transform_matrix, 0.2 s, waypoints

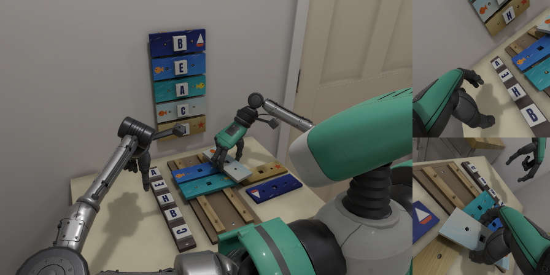R 533 7 1010, 7 2 -100, -23 97 0, 60, tips 14 8 124, 24 83 125, 7 83 125, -10 43 56, -22 42 51. L 483 302 1084, -1 0 -100, -100 0 1, 73, tips 15 -3 124, 24 -90 125, 6 -91 125, -10 -40 66, -21 -39 59. Base. Camera -214 417 1617, 79 -35 -51, -41 -91 0
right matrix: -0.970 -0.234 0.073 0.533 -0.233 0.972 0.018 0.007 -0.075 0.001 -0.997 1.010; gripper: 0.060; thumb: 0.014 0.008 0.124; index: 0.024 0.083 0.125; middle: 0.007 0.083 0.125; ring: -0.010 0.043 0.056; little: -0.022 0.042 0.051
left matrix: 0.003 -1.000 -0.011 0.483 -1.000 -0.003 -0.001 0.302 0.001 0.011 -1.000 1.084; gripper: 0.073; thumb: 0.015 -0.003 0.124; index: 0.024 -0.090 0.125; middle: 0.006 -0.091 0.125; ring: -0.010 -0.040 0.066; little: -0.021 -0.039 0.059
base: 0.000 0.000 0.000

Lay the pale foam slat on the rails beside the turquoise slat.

right matrix: -0.852 -0.518 0.077 0.508 -0.518 0.855 0.012 0.024 -0.072 -0.030 -0.997 1.010; gripper: 0.045; thumb: 0.016 0.033 0.121; index: 0.023 0.071 0.124; middle: 0.006 0.072 0.123; little: -0.021 0.042 0.051
left matrix: 0.003 -1.000 -0.011 0.482 -1.000 -0.003 -0.001 0.301 0.001 0.011 -1.000 1.084; gripper: 0.072; thumb: 0.015 -0.002 0.124; middle: 0.006 -0.092 0.125; ring: -0.010 -0.039 0.065; little: -0.021 -0.039 0.060
